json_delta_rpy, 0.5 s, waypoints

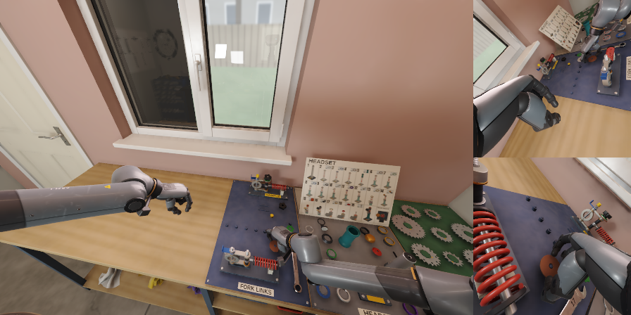R 497 -107 11, 0 1 -100, 87 49 1, 26, tips 17 17 108, 27 75 109, 6 44 69, -13 40 61. L 468 267 232, 0 -1 -100, -73 68 -1, 3, tips 17 -32 123, 25 -60 125, 6 -44 75, -13 -40 66. Base. Camera 137 13 728, 81 12 -58, 15 -99 0

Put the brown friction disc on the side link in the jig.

{"right": {"position": {"x": -18.5, "y": 23.9, "z": 63.0}, "rotation": {"roll": 0.0, "pitch": 0.0, "yaw": 2.6}, "grip": 0.12, "thumb": {"thumb_x": 0.9, "thumb_y": 8.2, "thumb_z": -1.8}, "index": {"index_x": -1.0, "index_y": -8.1, "index_z": -2.3}, "middle": {"middle_x": 0.0, "middle_y": 0.1, "middle_z": -5.0}, "ring": {"ring_x": -0.1, "ring_y": 1.8, "ring_z": -4.0}}, "left": {"position": {"x": 0.1, "y": 0.0, "z": 0.1}, "grip": 0.04, "thumb": {"thumb_x": 0.1, "thumb_y": -0.4, "thumb_z": 0.1}, "index": {"index_x": 0.4, "index_y": 0.0, "index_z": 0.0}, "middle": {"middle_x": 0.0, "middle_y": 0.0, "middle_z": 0.1}, "ring": {"ring_x": -0.1, "ring_y": -0.1, "ring_z": -0.3}}}
